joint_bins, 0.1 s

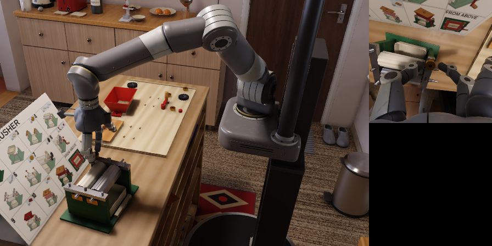R joints -70 42 -48 90 13 75 74, 538 357 145, 0 0 -100, 13 -99 0, 36, tips 0 -31 176, 30 125 157, 0 29 178, -30 124 158. Torso joints 798. Base. Camera 36 1229 877, 19 -82 -53, -97 -25 4

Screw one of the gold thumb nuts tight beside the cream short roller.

129 127 130 128 127 127 122 62 128 128 128 128 128 128 128 128 128 128 128 128 128 128 128 128
